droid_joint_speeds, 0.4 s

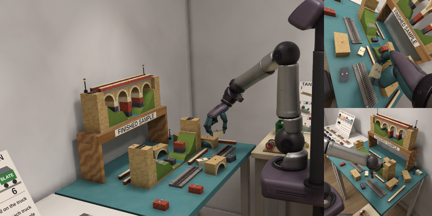R joints 1 3 -34 116 44 58 -95, 406 -103 123, -1 0 -100, 80 60 -1, 45, tips 15 15 124, 24 76 125, 6 76 125, -10 43 56, -22 41 51. Torso joints 530. Camera -161 1477 643, 46 -86 -23, -88 -46 -6

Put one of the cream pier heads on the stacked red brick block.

[-0.29, 0.02, 0.26, -0.14, -0.34, -0.62, 1.31, 0.69, 0.000, 0.000, 0.000, 0.000, 0.000, 0.000, 0.000, 0.000, 0.000, 0.000, 0.000, 0.000, 0.000, 0.000, 0.000, 0.000]
